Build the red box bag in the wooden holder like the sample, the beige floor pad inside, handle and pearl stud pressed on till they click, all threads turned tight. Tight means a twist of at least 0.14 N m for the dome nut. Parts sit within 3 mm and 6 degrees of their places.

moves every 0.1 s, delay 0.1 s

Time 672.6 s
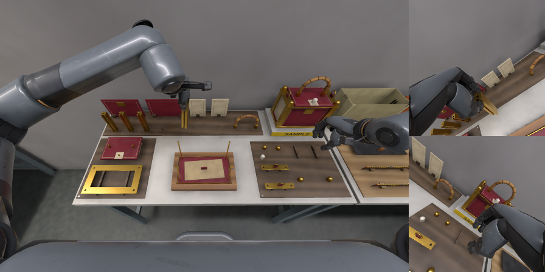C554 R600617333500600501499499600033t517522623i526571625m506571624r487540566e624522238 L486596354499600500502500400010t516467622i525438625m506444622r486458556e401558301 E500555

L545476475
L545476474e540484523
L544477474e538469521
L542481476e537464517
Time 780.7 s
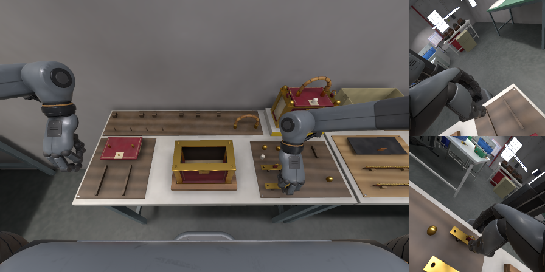C554 R572642306500600501501501400028t517525624i526569625m506569624r487540567e613535289 L407607311500600500500500600033t516478624i526429625m506429624r487460567e379525264 E500555

R500508500t500506500i499494500m500495500
R499515500i499493500m500495500
R499518500t500505500i499493500m500495500e494508509
R500517500t500504500i499493499m500495500e494508508
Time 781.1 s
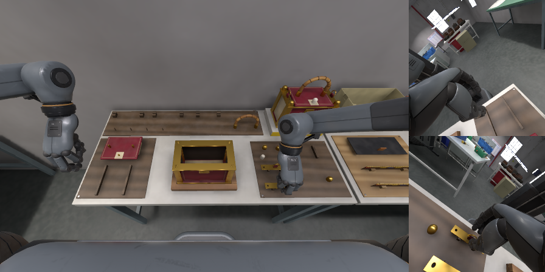C554 R572645307500600501501501400018t517529624i525564625m506564625r487540567e612537290 L407607311500600501500499600033t516478624i526429625m506429624r487460567e379525264 E500555

R500510500t500504500i499493499m500495500e497505504 Le501497501
Rt500504500i499494500m500495500
Rt500504500m500495500
Rt500505500i500496500m500495500
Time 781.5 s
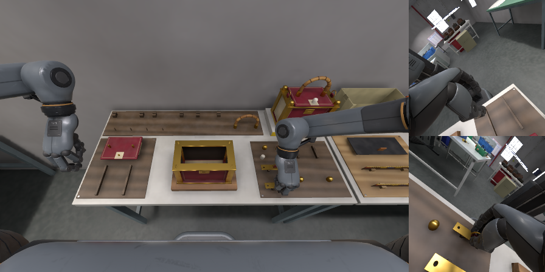C554 R572650307500600501501501400007t517534624i524556625m506558625r487540567e610539293 L408607311500600501500499600033t516478624i526429625m506429624r487460567e379524265 E500555

Rt500499500i500499500m500495500
Rt500504499i500496499m500499499
Rt501511496i499494497m500497497r500500498
Rt502517494i499491496m500495496r500500497
